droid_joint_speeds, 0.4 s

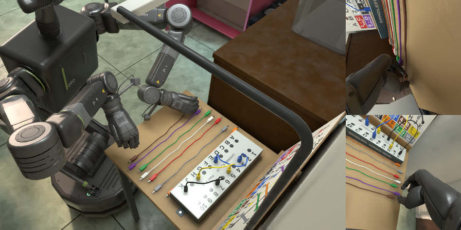R joints 123 31 -108 138 74 -99 137, 387 -132 109, 0 0 -100, 84 -54 0, 8, tips 15 31 124, 15 64 125, 7 43 74, -10 40 66, -22 39 59. L joints 105 20 -126 117 35 -104 67, 492 187 12, 21 82 -53, -95 29 7, 9, tips 15 -30 124, 15 -64 125, 7 -43 74, -10 -40 66, -21 -39 60. Torso joints 176. Base. Camera 714 -543 900, -24 57 -79, 92 39 0

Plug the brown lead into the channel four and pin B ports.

[0.00, 0.00, 0.00, 0.00, 0.00, 0.00, 0.00, 0.91, 0.000, 0.000, 0.000, 0.000, 0.000, 0.000, 0.000, 0.000, 0.000, 0.000, 0.000, 0.000, 0.000, 0.000, 0.000, -0.01, -0.01, 0.01, -0.01, 0.02, -0.02, 0.01, 0.96, 0.000, -0.010, 0.000, 0.002, 0.013, 0.001, 0.000, 0.000, 0.000, 0.000, 0.000, 0.000, 0.000, 0.000, 0.000, 0.000, 0.000, 0.000, 0.000]
